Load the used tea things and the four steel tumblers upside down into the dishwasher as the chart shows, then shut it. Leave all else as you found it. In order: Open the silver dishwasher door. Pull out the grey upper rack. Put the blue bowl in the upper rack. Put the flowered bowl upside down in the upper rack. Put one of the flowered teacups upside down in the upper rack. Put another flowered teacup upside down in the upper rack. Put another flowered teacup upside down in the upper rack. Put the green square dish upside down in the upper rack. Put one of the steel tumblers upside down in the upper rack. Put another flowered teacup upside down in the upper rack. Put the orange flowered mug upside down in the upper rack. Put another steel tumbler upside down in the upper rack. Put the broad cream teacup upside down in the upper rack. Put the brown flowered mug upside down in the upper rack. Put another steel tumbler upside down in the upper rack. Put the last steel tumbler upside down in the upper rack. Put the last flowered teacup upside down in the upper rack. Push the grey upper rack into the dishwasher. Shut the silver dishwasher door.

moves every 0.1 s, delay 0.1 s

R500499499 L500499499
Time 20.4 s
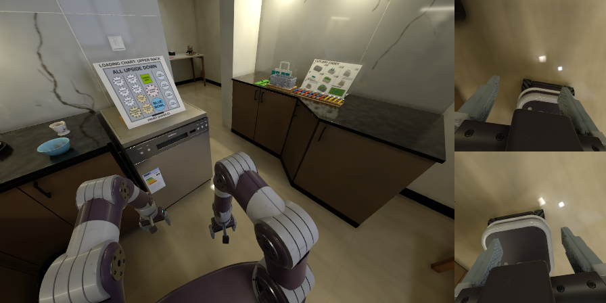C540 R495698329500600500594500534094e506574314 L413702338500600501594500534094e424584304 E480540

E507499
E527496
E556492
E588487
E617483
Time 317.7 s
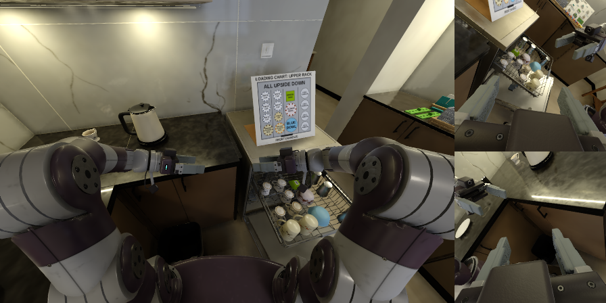C543 R528605343415542530547540579068e555541274 L475605342586542530547461421094e447540274 E500543

B500502514
B500503522
B500504530
B500505537
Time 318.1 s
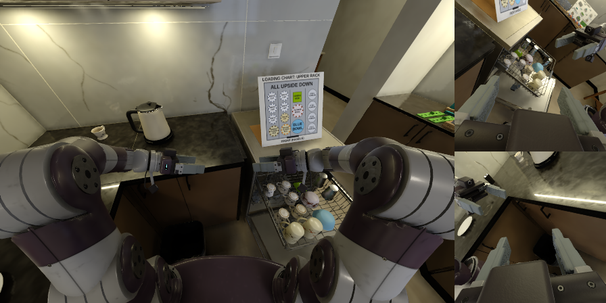C543 R527605343415542530547540579068e555541274 L475605342586542530547461421094e446540274 E500543

B500505544
B499506551
B499507557
B500508562
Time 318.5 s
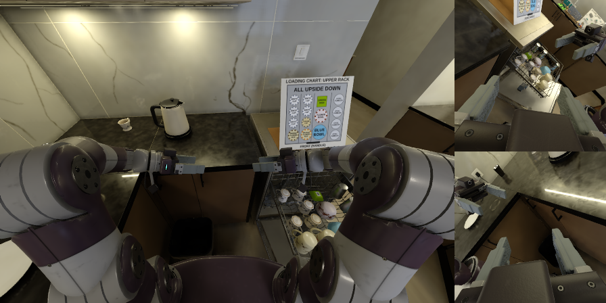C543 R527605343415542530547540579068e556541273 L475605342586542530547461421094e447540275 E500543

B500509567
B499509573
B499509576
B499510580
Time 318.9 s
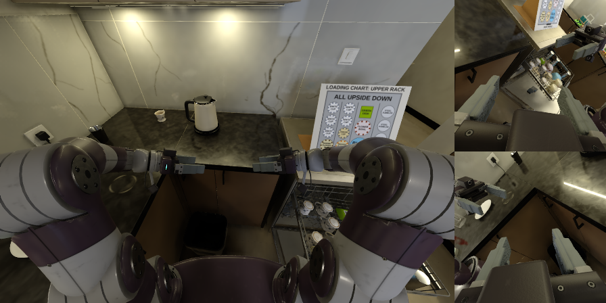C543 R527605343415542530547540579068e555541274 L475605342586542530547460421094e447540274 E500543

B499511582
B499511585
B499511585
B499511587
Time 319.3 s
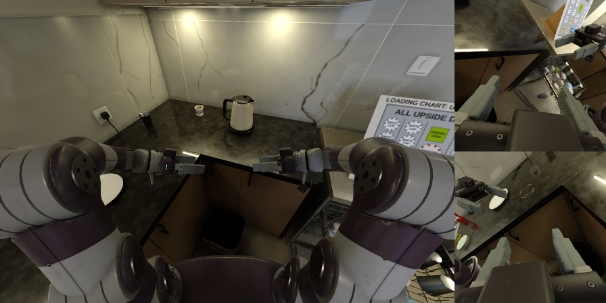C543 R527605343415542530547540579068e557541272 L475605342586542530547461421094e448540276 E500543

R500499498 B499511586
B499510586
B499510584
B499510582
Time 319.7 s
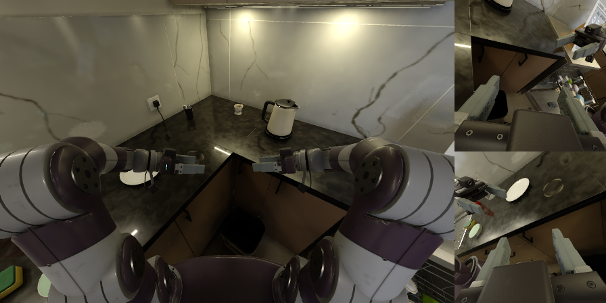C543 R527605343415542530547540579068e557541272 L475605342586542530547460421094e448540276 E500543

B499510578
B499510575
B500509571
B500508567
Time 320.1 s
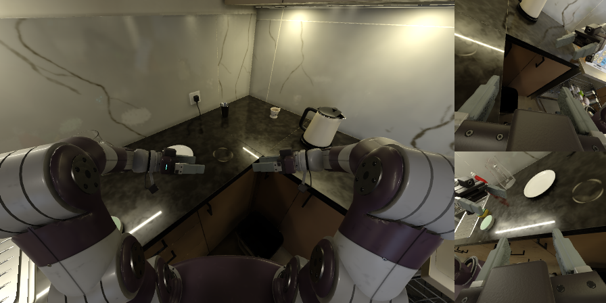C543 R527605343415542530547540579068e557541273 L475605342586542530547461421094e448540276 E500543

B500508561
B499507556
B499506549
B500505542
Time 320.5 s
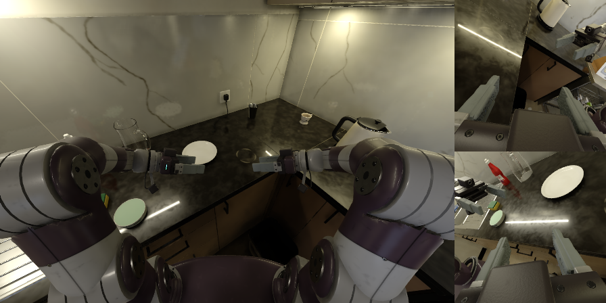C543 R528605343415543530547540579068e557541273 L475605342586542530547460421094e448540275 E500543

B500505535
B500504528
B500502520
B500501512
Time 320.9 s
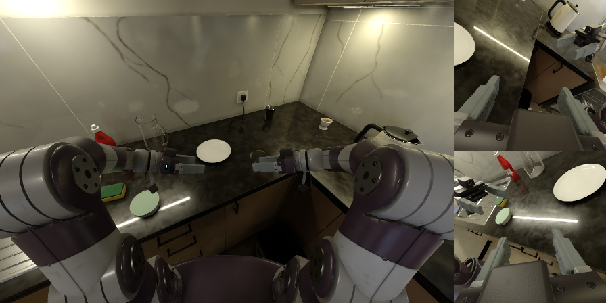C543 R527605343415542530547540579068e555541274 L475605342586542530547461421094e447540274 E500543

B500500506
B504497510
B511492523
B518487539
